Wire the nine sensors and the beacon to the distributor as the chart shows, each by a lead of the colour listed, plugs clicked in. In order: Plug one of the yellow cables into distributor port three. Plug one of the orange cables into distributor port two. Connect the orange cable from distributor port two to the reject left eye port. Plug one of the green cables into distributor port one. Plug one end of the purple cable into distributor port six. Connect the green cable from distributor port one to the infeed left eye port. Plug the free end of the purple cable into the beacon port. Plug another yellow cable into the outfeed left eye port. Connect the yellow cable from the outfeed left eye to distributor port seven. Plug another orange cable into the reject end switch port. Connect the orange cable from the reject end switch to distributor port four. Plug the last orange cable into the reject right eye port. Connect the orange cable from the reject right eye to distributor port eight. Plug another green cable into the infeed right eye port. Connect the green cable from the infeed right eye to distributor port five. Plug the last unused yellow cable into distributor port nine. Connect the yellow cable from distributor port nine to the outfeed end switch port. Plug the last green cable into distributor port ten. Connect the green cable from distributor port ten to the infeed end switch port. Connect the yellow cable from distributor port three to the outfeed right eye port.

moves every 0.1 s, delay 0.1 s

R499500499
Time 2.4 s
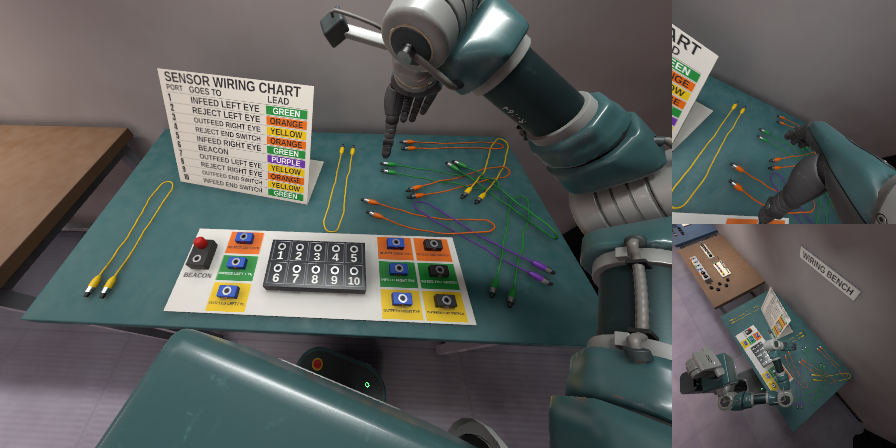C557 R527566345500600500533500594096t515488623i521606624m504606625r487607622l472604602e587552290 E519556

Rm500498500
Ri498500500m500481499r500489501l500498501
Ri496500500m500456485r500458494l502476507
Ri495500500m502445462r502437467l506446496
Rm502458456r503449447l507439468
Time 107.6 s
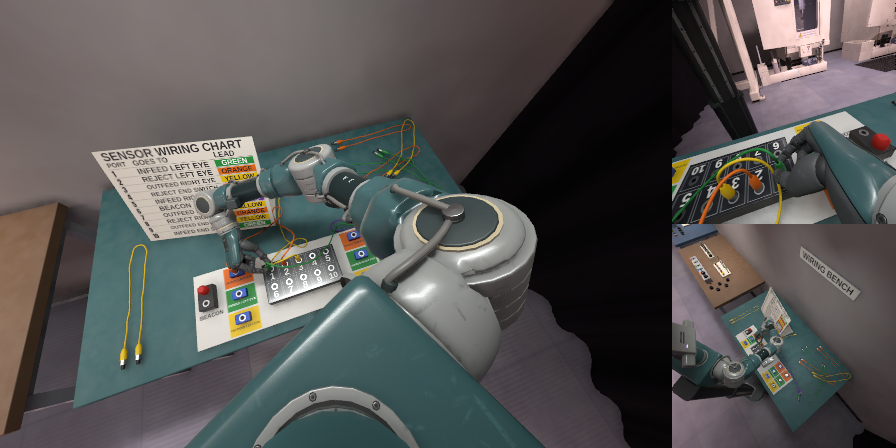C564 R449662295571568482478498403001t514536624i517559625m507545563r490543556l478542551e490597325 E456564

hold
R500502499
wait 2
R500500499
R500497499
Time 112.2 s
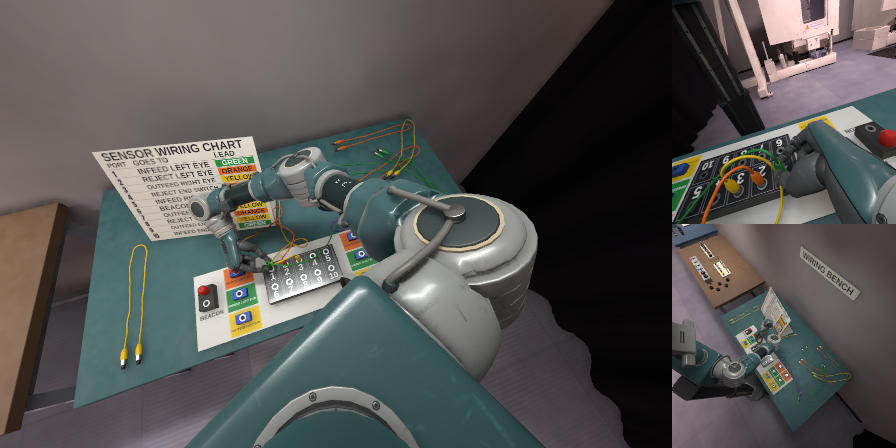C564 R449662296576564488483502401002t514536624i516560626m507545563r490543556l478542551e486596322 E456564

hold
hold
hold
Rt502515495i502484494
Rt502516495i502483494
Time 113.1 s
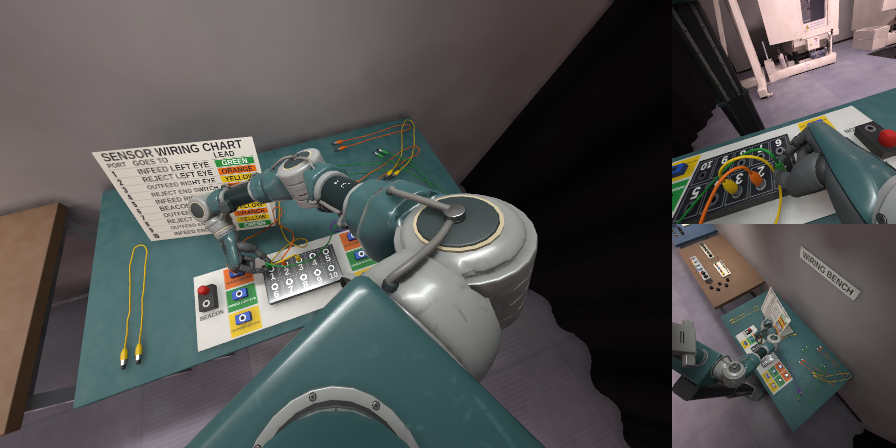C564 R449663296576564488483502401002t515535624i516559626m507545563r490543556l478542551e485597322 E456564

R501507499t503526489i504475489
R501507499t502529487i503472486
R501508500t503531485i505469484
R501507500t503533484i506467483
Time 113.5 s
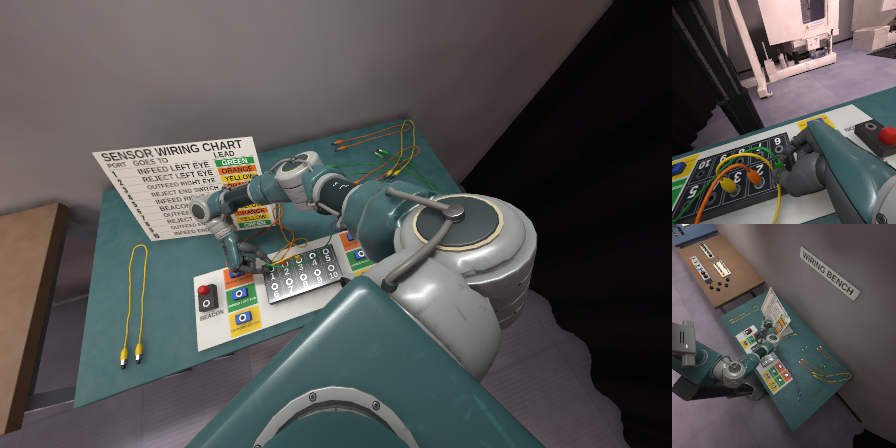C564 R449664296576564488483502401001t516536624i516559626m507545563r490543556l478542551e484597321 E456564

R501505500501500500500
Rt503533484
hold
hold
hold
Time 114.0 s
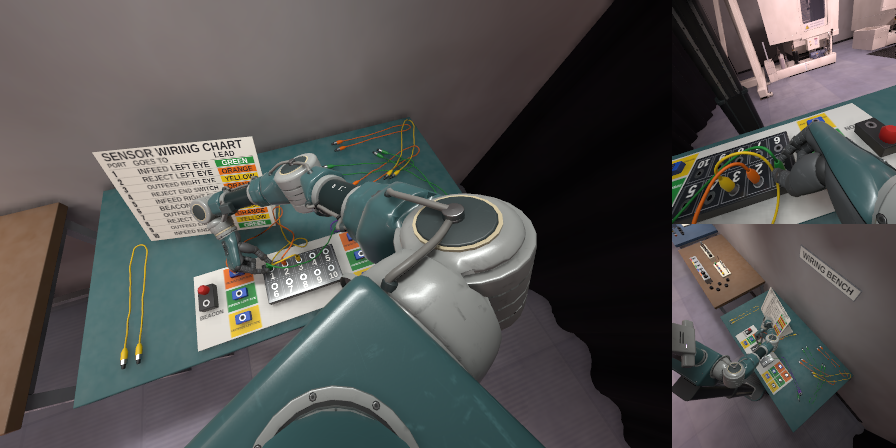C564 R449665296576564488483502402001t517536624i517559626m507545563r490543556l478542551e484598320 E456564

R502503500
R501501500
R501499499
R501497499
R501497499
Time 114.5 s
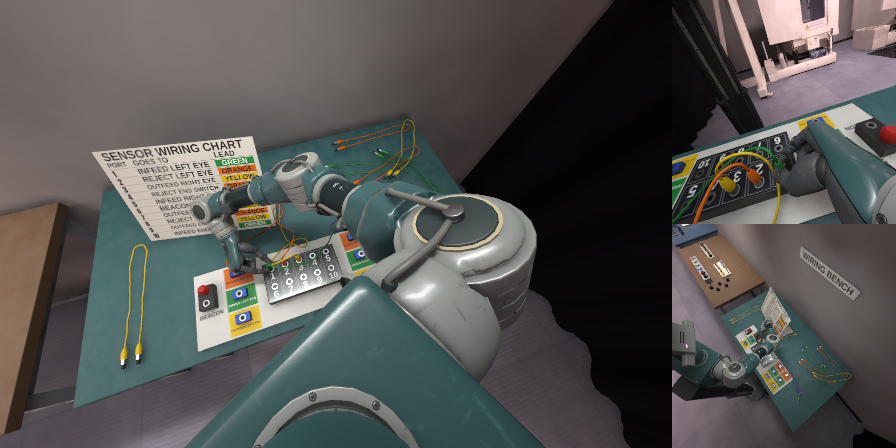C564 R449664296576564488483502402001t515536624i517559626m507545563r490543556l478542551e485598320 E456564

R500497499
hold
hold
hold
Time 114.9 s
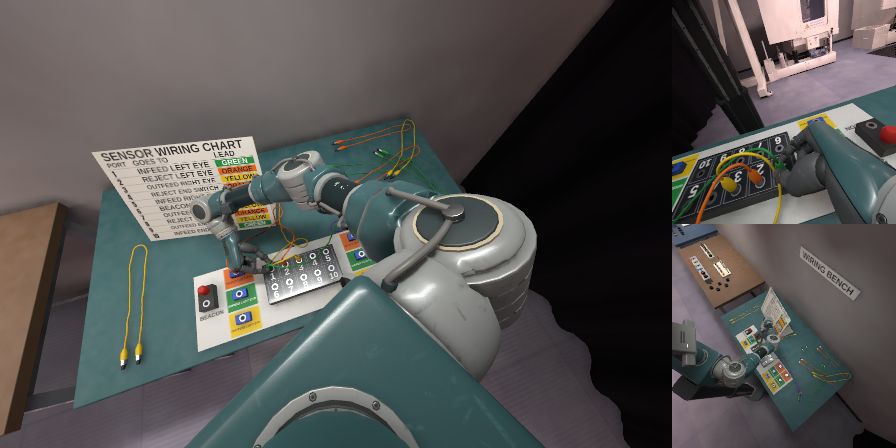C564 R449664296576564489483503402001t514536624i516559626m507545563r490543556l478542551e485597321 E456564

R500499498
R500501498i506467483
Rt504524490i504475489m500500502r500499502l500499501
R500499499t502506497i501492496m500499504r500499504l501498505
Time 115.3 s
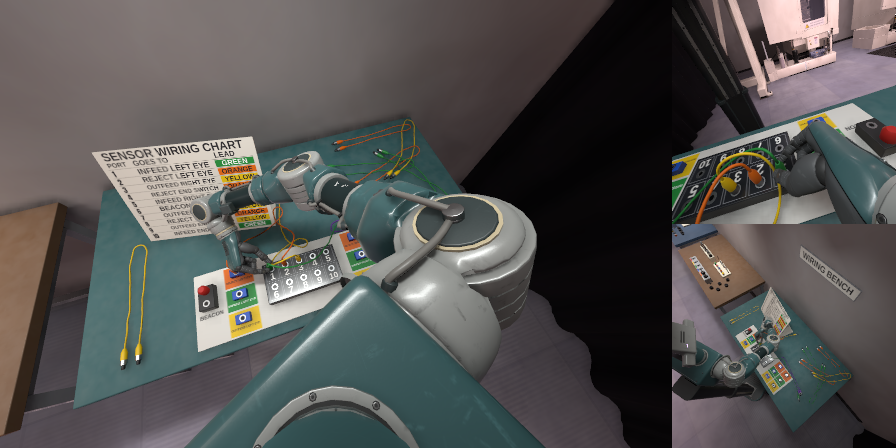C564 R449664295576564489483503402001t514536624i516559626m507545563r490543556l478542551e485597321 E456564

Rt501494500i499505500m499498509r500496507l500499506
Rt501492500i499506500m499499506r500498508l501498507
Rt501492500i499506500
Rt500495500m500500502
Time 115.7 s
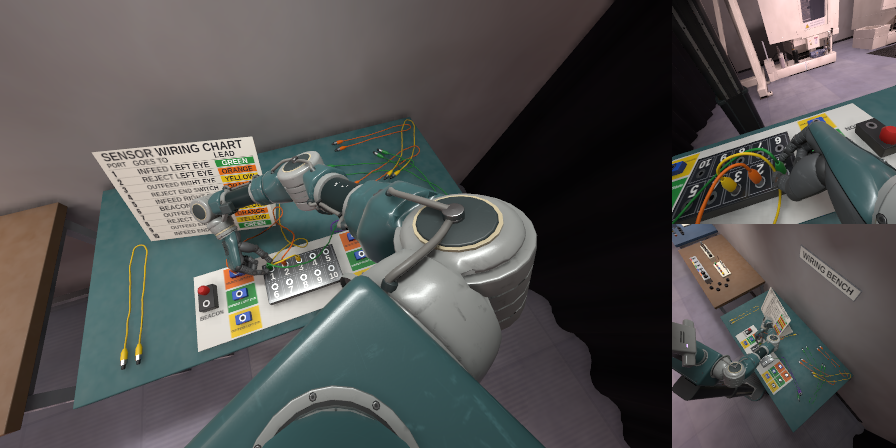C564 R449664296576564489483503402008t515530624i516564625m506543570r490540564l479540558e485597321 E456564

R500497498t500499500i500501500m500500502l500500501
R498484499m500500502r500500501
R496469500500501500500m500500502e504485514
R495454501500502501500m500500502e507478521
